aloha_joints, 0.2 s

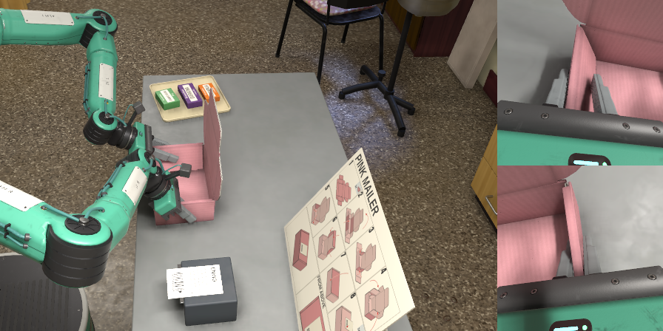R joints 85 40 -109 113 40 -67 91, 613 -159 823, 57 -1 -82, -2 -100 -1, 9. L joints 72 28 -104 117 4 -85 102, 592 53 850, 87 -4 -49, -4 -100 3, 32. Torso joints 597. Base. Camera 512 -1129 1847, 18 73 -66, 98 -20 5
[1.251, 0.494, -1.813, 2.041, 0.065, -1.475, 1.789, 0.29, 1.478, 0.691, -1.907, 1.967, 0.690, -1.167, 1.593, 0.09, 0.597, 0.000, 0.000, 0.000]

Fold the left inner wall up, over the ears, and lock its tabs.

[1.294, 0.501, -1.765, 2.014, 0.338, -1.429, 1.689, 0.25, 1.463, 0.700, -1.914, 1.970, 0.641, -1.154, 1.613, 0.08, 0.596, 0.000, 0.000, 0.000]
